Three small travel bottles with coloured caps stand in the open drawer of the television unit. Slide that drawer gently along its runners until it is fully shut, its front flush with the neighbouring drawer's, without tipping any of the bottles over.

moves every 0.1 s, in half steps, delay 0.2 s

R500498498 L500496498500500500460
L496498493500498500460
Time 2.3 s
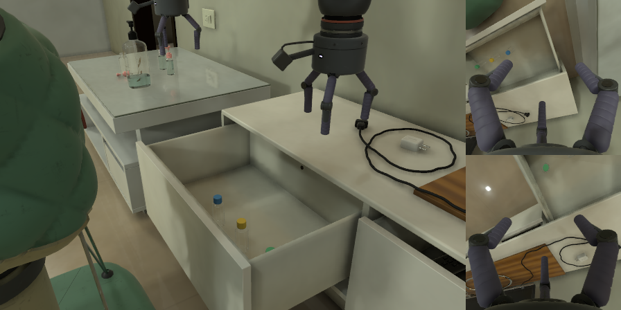C527 R541564401500600500442500582102e511434355 L461552501500600500442500582102e411425472

L493500481501498498460
L488506462503494495460
L481514441502492491460
L473526416504490491460
L466536397503488489460
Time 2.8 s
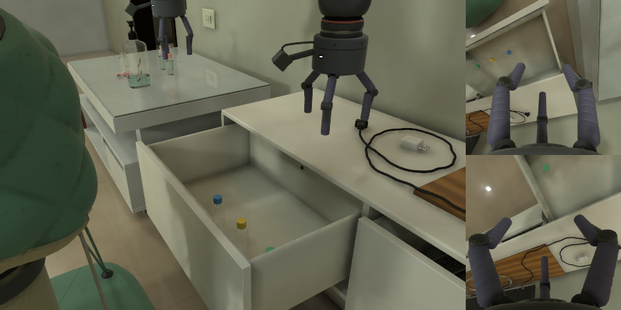C527 R541564401500600500442500582102e511434355 L459554496502600501440501580048e410423471

R498496500 L466546387503488489466
L468554386503486489500
L469560390503486489500
L470568394503486489500e494554458
L472574396503488487500e490564453
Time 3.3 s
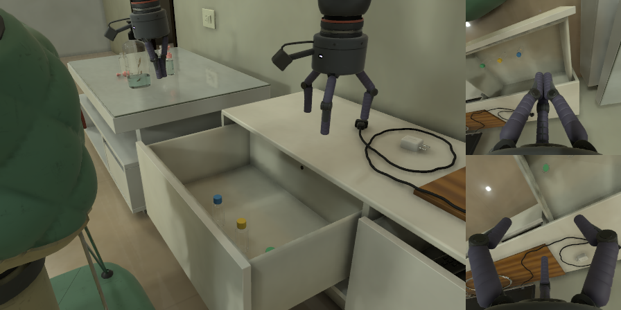C527 R541564401500600500442500582102e511434355 L452564474510599505433503574002e407425465

L474582395503488487500e491578447
L477586401503486487500e489586441
L478594404503486489500e490596436
L483600407503486489500e498604441
L489606412503486487500e505610453
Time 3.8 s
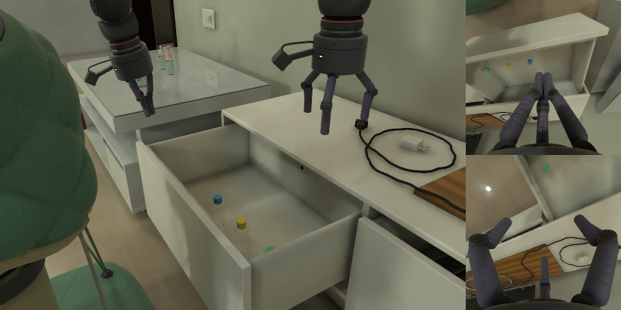C527 R541564401500600500442500582102e511434355 L447582453518598508427508567002e405441453

R500498498 L494610419503486487500e519616470
L503616427503486487500e534624486
L509616438505486486500e542628494
Re498506500 L519608452505486486500e545624499
Re498506500 L527594467505486486500e544612502
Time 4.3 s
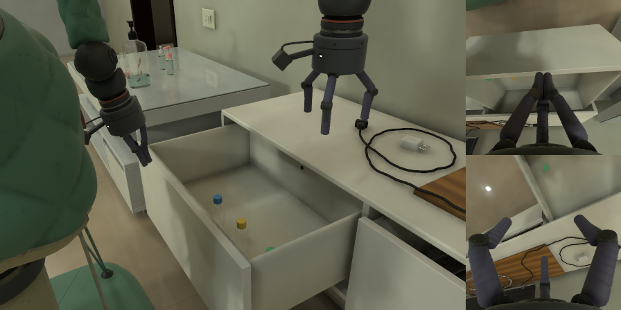C527 R541564401500600500442500582102e511434355 L447606437525596513421512560002e409465447

Re498504500 L534574486503488487500e540592504
Re500506502 L534558496503488489500e534572504
L532538506502490491500
L529524507502494493500
L521514509
